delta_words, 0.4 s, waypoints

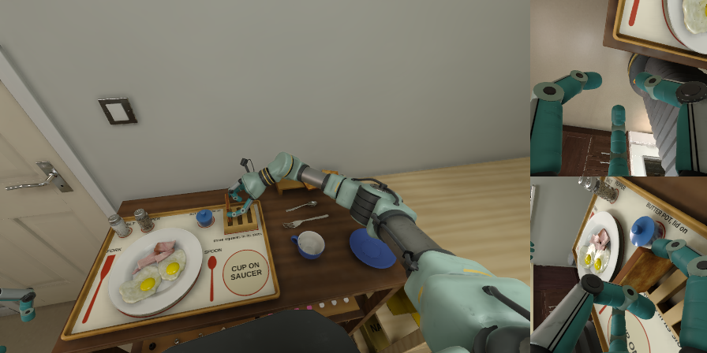R -133 517 486, -85 50 -17, 49 87 9, 69, tips 0 28 102, 43 24 148, -43 24 148. L -479 463 105, 0 100 1, 60 0 80, 44, tips 0 30 147, 26 -15 147, -26 -15 147. Base. Head -15 40. Camera 651, 0 65 76, 100 0 0

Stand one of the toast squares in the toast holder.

R down 6 away 1 tipaway 0 close 14i495499500m505498500 L right 0 tipaway 0t500499499i500500500m500500500 B500500500 E500500
